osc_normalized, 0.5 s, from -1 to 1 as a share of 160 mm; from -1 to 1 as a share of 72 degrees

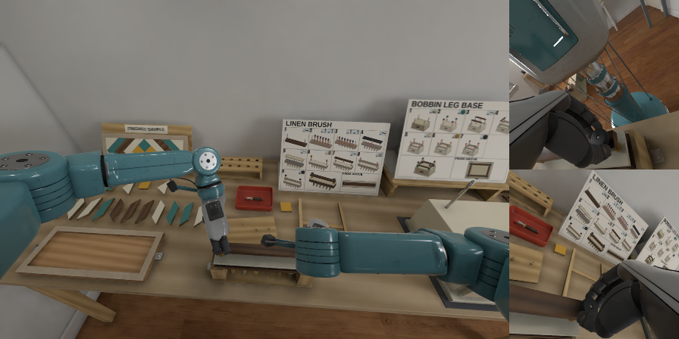R 388 -121 919, 0 0 -100, 88 -47 0, 19, tips 18 30 123, 22 64 125, 3 63 124. L 390 114 920, 0 0 -100, 90 44 0, 22, tips 16 -28 125, 21 -66 126, 4 -63 125. Base. Camera 134 5 1423, 74 4 -67, 5 -100 0

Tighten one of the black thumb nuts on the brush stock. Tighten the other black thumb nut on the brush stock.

[0.000, 0.000, 0.000, 0.000, 0.000, 0.000, 0.91, -0.007, 0.000, 0.004, 0.000, 0.000, 0.000, 0.000, 0.000, 0.000, 0.001, 0.002, 0.003, 0.004, -0.002, -0.593, 0.94, -0.005, -0.080, -0.024, -0.005, 0.054, -0.018, 0.000, 0.032, -0.011, 0.000, 0.000, 0.000]
